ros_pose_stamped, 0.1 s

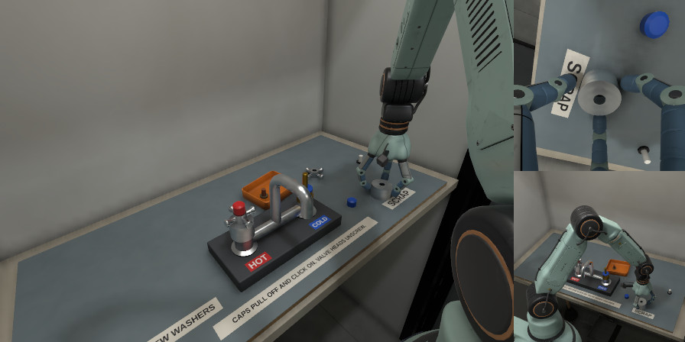R 299 -320 46, 0 0 -100, 99 -13 0, 57, tips 0 -38 146, 31 18 146, -31 18 146. Base. Camera -1 254 456, 72 -47 -51, -58 -81 -8
pose: {position: {x: 0.2994, y: -0.3199, z: 0.0461}, orientation: {x: -0.752, y: -0.659, z: 0.001, w: 0.001}}
gripper: {position: 0.0567}
thumb: {thumb_x: 0.0000, thumb_y: -0.0379, thumb_z: 0.1459}
index: {index_x: 0.0310, index_y: 0.0176, index_z: 0.1456}
middle: {middle_x: -0.0306, middle_y: 0.0181, middle_z: 0.1458}
base: {forward: 0.0000, left: 0.0000, turn_left: 0.000}

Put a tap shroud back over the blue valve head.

pose: {position: {x: 0.2994, y: -0.3199, z: 0.0381}, orientation: {x: -0.752, y: -0.659, z: 0.001, w: 0.000}}
gripper: {position: 0.0541}
thumb: {thumb_x: 0.0000, thumb_y: -0.0399, thumb_z: 0.1469}
index: {index_x: 0.0340, index_y: 0.0196, index_z: 0.1466}
middle: {middle_x: -0.0346, middle_y: 0.0201, middle_z: 0.1468}
